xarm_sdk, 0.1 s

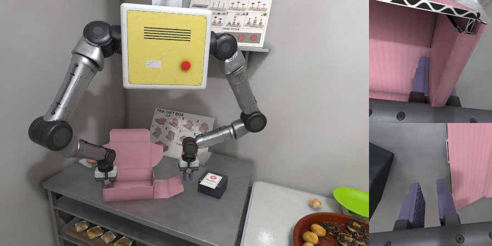R 85 -140 63, 0 0 -100, 0 100 0, 20. L 89 257 24, 0 0 -100, 1 100 0, 9. Base. Camera -911 87 722, 92 -18 -34, -17 -98 5
right.set_servo_cartesian([84.8, -139.8, 62.7, 179.9, -0.2, 179.7])
right.set_gripper_position(181)
left.set_servo_cartesian([89.2, 257.0, 24.1, 179.8, 0.0, 179.3])
left.set_gripper_position(84)
base.move(0.0, 0.0, 0.0)

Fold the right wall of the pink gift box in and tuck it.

right.set_servo_cartesian([84.0, -141.5, 62.9, 180.0, -0.3, 179.7])
left.set_servo_cartesian([87.8, 255.3, 20.0, 179.9, 0.0, 179.2])
left.set_gripper_position(62)
